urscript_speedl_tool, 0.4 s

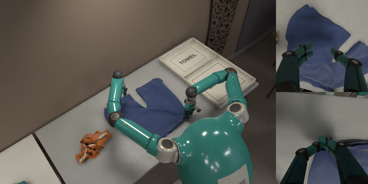R 243 1536 1040, 3 100 -4, -72 -1 -70, 0, tips 0 -2 145, 12 -2 144, -12 8 149. L -210 1446 1137, 0 100 0, 45 0 89, 45, tips 0 32 146, 12 -30 147, -12 -31 147. Base. Camera 2367, -6 77 63, 100 7 0

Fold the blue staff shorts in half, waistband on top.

speedl(in_tool([-0.029, 0.064, -0.002, 0.01, 0.01, -0.17]), a=5) # right
rq_move(255) # right
set_thumb([0.000, 0.000, 0.000]) # right
set_index([0.000, 0.000, 0.000]) # right
set_middle([0.000, 0.000, 0.000]) # right
speedl(in_tool([0.000, 0.000, 0.000, 0.00, 0.00, 0.00]), a=5) # left
rq_move(163) # left
set_thumb([0.000, 0.000, 0.000]) # left
set_index([0.000, 0.000, 0.000]) # left
set_middle([0.000, 0.000, 0.000]) # left
set_base([0.009, -0.010, -0.167])
